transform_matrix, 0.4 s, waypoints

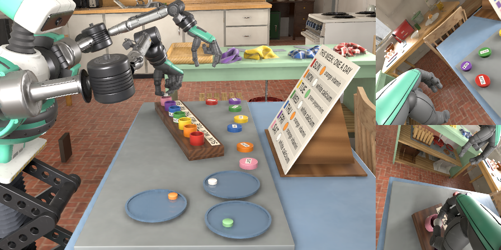R 459 217 67, -5 -7 -100, 56 82 -9, 6, tips 18 32 107, 18 61 108, 7 45 64, -10 41 58, -22 41 53. L 591 423 134, -1 0 -100, -100 9 1, 47, tips 15 -16 125, 24 -78 125, 6 -78 126, -10 -40 66, -22 -39 60. Base. Camera 593 -1100 434, -5 94 -33, 100 4 -3
right matrix: -0.824 0.565 -0.052 0.459 0.567 0.820 -0.075 0.217 0.001 -0.091 -0.996 0.067; gripper: 0.006; thumb: 0.018 0.032 0.107; index: 0.018 0.061 0.108; middle: 0.007 0.045 0.064; ring: -0.010 0.041 0.058; little: -0.022 0.041 0.053
left matrix: -0.086 -0.996 -0.008 0.591 -0.996 0.086 0.003 0.423 -0.003 0.008 -1.000 0.134; gripper: 0.047; thumb: 0.015 -0.016 0.125; index: 0.024 -0.078 0.125; middle: 0.006 -0.078 0.126; ring: -0.010 -0.040 0.066; little: -0.022 -0.039 0.060
base: 0.000 0.000 0.000

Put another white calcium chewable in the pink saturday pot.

right matrix: -0.816 0.576 -0.049 0.461 0.578 0.814 -0.065 0.218 0.003 -0.082 -0.997 0.064; gripper: 0.005; thumb: 0.018 0.032 0.106; ring: -0.010 0.042 0.057; little: -0.021 0.040 0.053
left matrix: -0.084 -0.997 -0.003 0.591 -0.996 0.083 0.015 0.423 -0.015 0.004 -1.000 0.134; thumb: 0.015 -0.015 0.125; ring: -0.010 -0.041 0.065
base: 0.000 0.000 -0.001
